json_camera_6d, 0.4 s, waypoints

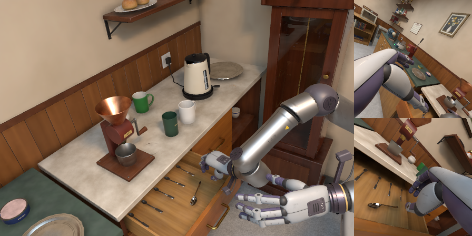R 123 210 1062, -13 54 83, -64 -68 35, 26, tips 16 30 137, 24 73 138, 6 72 138, -11 31 88. L 191 170 665, -65 -4 76, 73 -31 61, 106, tips 17 12 136, 28 -115 137, 6 -116 138, -18 -116 134. Camera 1659, -11 -82 -56
{"right": {"position": [0.123, 0.210, 1.062], "rotation": [-0.756, 0.491, -0.433, -0.642, -0.684, 0.345], "gripper": 0.026, "thumb": [0.016, 0.030, 0.137], "index": [0.024, 0.073, 0.138], "middle": [0.006, 0.072, 0.138], "ring": [-0.011, 0.031, 0.088]}, "left": {"position": [0.191, 0.170, 0.665], "rotation": [-0.207, -0.950, -0.234, 0.728, -0.310, 0.612], "gripper": 0.106, "thumb": [0.017, 0.012, 0.136], "index": [0.028, -0.115, 0.137], "middle": [0.006, -0.116, 0.138], "ring": [-0.018, -0.116, 0.134]}}

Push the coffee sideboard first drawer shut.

{"right": {"position": [0.186, 0.224, 1.037], "rotation": [-0.702, 0.564, -0.435, -0.679, -0.715, 0.168], "gripper": 0.014, "thumb": [0.016, 0.037, 0.137], "index": [0.024, 0.066, 0.138], "middle": [0.005, 0.065, 0.138], "ring": [-0.011, 0.031, 0.088]}, "left": {"position": [0.191, 0.171, 0.665], "rotation": [-0.207, -0.950, -0.234, 0.727, -0.310, 0.612], "gripper": 0.106, "thumb": [0.017, 0.012, 0.136], "index": [0.028, -0.115, 0.137], "middle": [0.005, -0.116, 0.138], "ring": [-0.018, -0.116, 0.134]}}
